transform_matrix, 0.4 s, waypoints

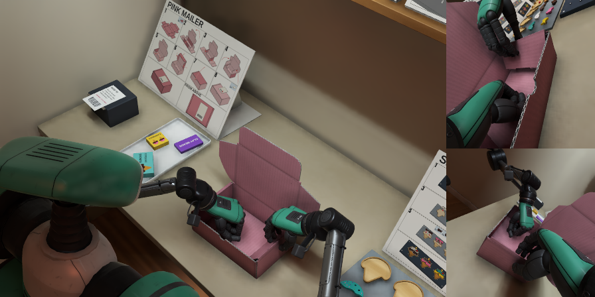R 537 -114 65, 0 20 -98, 2 98 20, 18, tips 15 30 125, 21 63 125, 4 63 125, -13 63 121, -28 65 109. L 514 20 -8, 1 -3 -100, -68 73 -3, 0, tips 34 -66 101, 19 -42 64, 5 -40 64, -10 -37 58, -22 -38 54. Base. Camera -252 -645 1250, 55 49 -68, 67 -74 0
right matrix: -1.000 0.019 0.002 0.537 0.020 0.979 0.205 -0.114 0.002 0.205 -0.979 0.065; gripper: 0.018; thumb: 0.015 0.030 0.125; index: 0.021 0.063 0.125; middle: 0.004 0.063 0.125; ring: -0.013 0.063 0.121; little: -0.028 0.065 0.109
left matrix: -0.732 -0.682 0.007 0.514 -0.682 0.731 -0.030 0.020 0.016 -0.026 -1.000 -0.008; gripper: 0.000; thumb: 0.034 -0.066 0.101; index: 0.019 -0.042 0.064; middle: 0.005 -0.040 0.064; ring: -0.010 -0.037 0.058; little: -0.022 -0.038 0.054
base: 0.000 0.000 0.000

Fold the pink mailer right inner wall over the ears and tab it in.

right matrix: -0.999 -0.050 -0.005 0.538 -0.051 0.999 0.015 -0.111 0.004 0.015 -1.000 0.034; gripper: 0.005; thumb: 0.015 0.034 0.124; index: 0.022 0.062 0.125; middle: 0.004 0.062 0.125; ring: -0.012 0.063 0.122
left matrix: -0.732 -0.682 -0.008 0.512 -0.682 0.732 0.000 0.024 0.006 0.006 -1.000 -0.021; thumb: 0.034 -0.047 0.115; little: -0.022 -0.038 0.055
base: 0.000 0.000 0.001
